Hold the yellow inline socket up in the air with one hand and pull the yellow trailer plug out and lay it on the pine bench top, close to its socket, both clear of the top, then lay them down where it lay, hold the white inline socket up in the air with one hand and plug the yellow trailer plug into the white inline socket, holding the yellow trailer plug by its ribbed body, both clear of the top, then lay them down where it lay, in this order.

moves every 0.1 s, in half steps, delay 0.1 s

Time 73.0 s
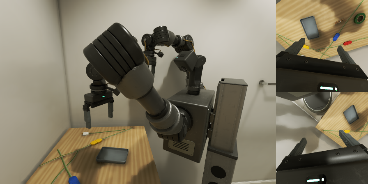C514 R516533457500600500446500416110e574479484 L461570382500600500446500416110e488501325

hold
R500498500 L500498500
R500490500e500490500 L500490500e500490500
R500482500e499480502 L500480500e500480500
R502472501e499470504 L500472500e498472499
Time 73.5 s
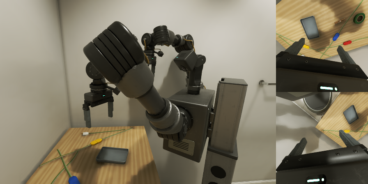C514 R516531457500600500446500416110e574477483 L461568382500600500446500416110e488499325

R502464501e499464502 L502464501e498464499
R500454500e501456496 L502456501e502456501
R500448500e505454485 L500448500e504452501
R500446500e508454481 L500446500e505452504
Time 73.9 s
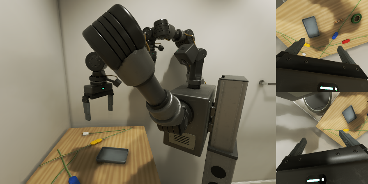C514 R516522457500600500446500416110e575468482 L461559382500600500446500416110e488491325

R500448500e506456487 L500448500e504454501
R500454500e501456496 L500454500e502456501
R500458500e500458500 L500458500e500456500
R499460502e498458506 L500460500e498458499
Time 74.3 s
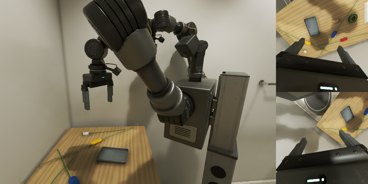C514 R516511457500600500446500416110e575459480 L461548382500600500446500416110e489481325

R502458501e499458504 L502458501e498458499
R502454501e501456498 L502454501e500456500
R500458500e500458500 L502458501e500456500
R500456500e501458498 L500456500e500456500
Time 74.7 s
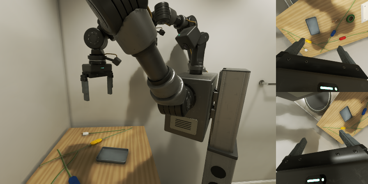C514 R516502457500600500446500416110e575450480 L461539382500600500446500416110e489472325

R500458500e499458502 L500458500e500458500
R500458500e499458504 L499458502e498458499
R502458501e499458502 L500458500e500458500
R501458502e499458502 L500458500e500458500
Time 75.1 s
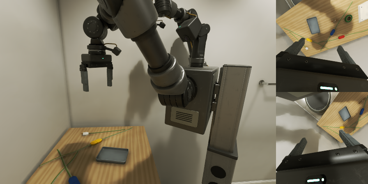C514 R516494457500600500446500416110e575441481 L461531382500600500446500416110e489463325

R500458500e500458500 L500458500e500458500
R500456500e501458498 L502458501e500456500
R500456500e501456498 L500456500e500456500
R500458500e499456504 L500456500e500456500
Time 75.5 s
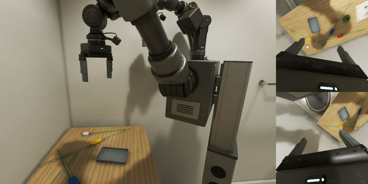C514 R516486457500600500446500416110e575434480 L461523382500600500446500416110e489456325

R502458501e499456504 L500456500e500456500
R501458502e499458502 L502458501e500458500
R499458502e500458500 L502458501e498458499
R500456500e501458498 L500458500e500458500
